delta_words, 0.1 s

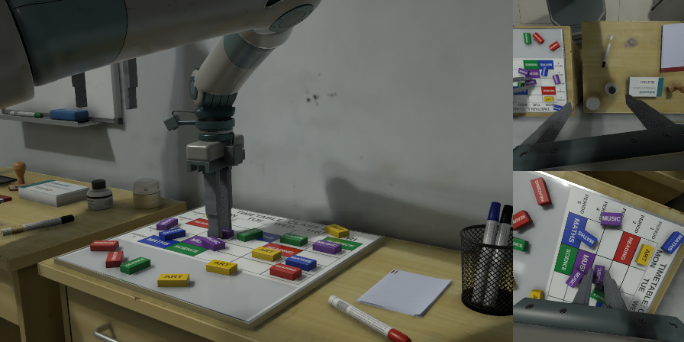R -76 331 1016, 0 100 0, 45 0 89, 24. L -323 114 1227, 0 100 0, -88 0 48, 128. Base. Camera 1107, -1 22 98, 100 3 0

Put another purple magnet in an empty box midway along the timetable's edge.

R up 6 away 1 tipaway 0 close 2 L right 0 B500500500
